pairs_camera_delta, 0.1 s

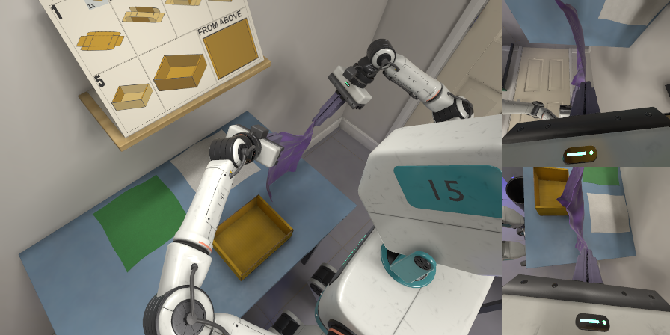R 211 -148 959, -50 58 64, -45 -81 38, 2. L 68 -80 826, 44 -20 88, -83 -47 31, 2. Base. Camera 969, 2 -54 -84

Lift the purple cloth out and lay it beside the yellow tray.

R: position x=+15 y=+2 z=-5 rotation rx=+1.1 ry=+1.7 rz=-3.9 grip=+1 | L: position x=+11 y=+10 z=+2 rotation rx=+1.9 ry=+2.3 rz=+1.9 grip=-2 | base forward=+0 left=+0 turn_left=+0.0
